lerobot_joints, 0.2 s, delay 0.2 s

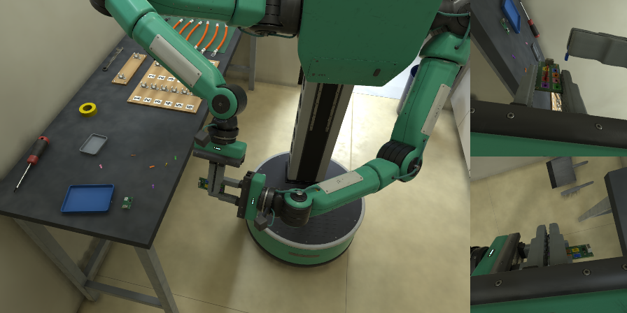R joints -51 117 38 130 -120 61 86, 532 -342 1007, 49 -11 -87, -22 -98 0, 4. L joints 38 -11 -54 68 -74 47 -17, 496 -348 961, -21 -98 -1, -49 10 87, 29. Torso joints 660. Camera 1005 -245 1679, -65 -7 -76, -10 99 0
{"right_j1.pos": -50.6, "right_j2.pos": 117.5, "right_j3.pos": 38.0, "right_j4.pos": 130.0, "right_j5.pos": -119.7, "right_j6.pos": 61.1, "right_j7.pos": 86.1, "right_grip.pos": 4, "left_j1.pos": 38.3, "left_j2.pos": -11.3, "left_j3.pos": -54.4, "left_j4.pos": 68.1, "left_j5.pos": -74.5, "left_j6.pos": 47.5, "left_j7.pos": -16.7, "left_grip.pos": 26, "t1.pos": 660.3}

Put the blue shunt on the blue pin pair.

{"right_j1.pos": -50.5, "right_j2.pos": 118.2, "right_j3.pos": 37.3, "right_j4.pos": 130.0, "right_j5.pos": -119.7, "right_j6.pos": 60.1, "right_j7.pos": 87.1, "right_grip.pos": 5, "left_j1.pos": 38.3, "left_j2.pos": -11.3, "left_j3.pos": -54.4, "left_j4.pos": 68.1, "left_j5.pos": -74.5, "left_j6.pos": 47.5, "left_j7.pos": -16.7, "left_grip.pos": 0, "t1.pos": 660.2}
